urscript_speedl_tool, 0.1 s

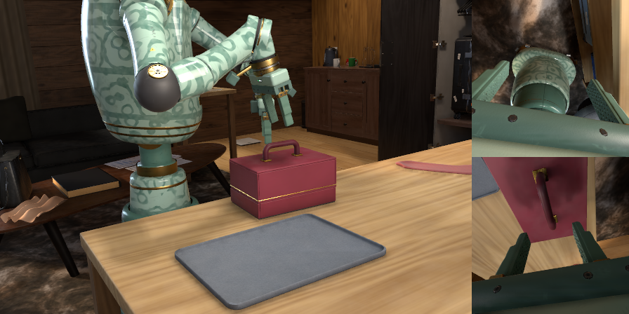R 99 180 1101, 24 96 10, -43 1 90, 60. L 81 280 1402, 0 100 0, 0 0 -100, 110. Base. Camera 394, -1 24 97, 100 5 0

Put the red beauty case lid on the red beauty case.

speedl(in_tool([-0.003, 0.001, -0.013, 0.00, 0.00, 0.00]), a=5) # right
rq_move(116) # right
speedl(in_tool([0.000, 0.000, 0.000, 0.00, 0.00, 0.00]), a=5) # left
rq_move(0) # left
set_base([0.000, 0.000, 0.00])
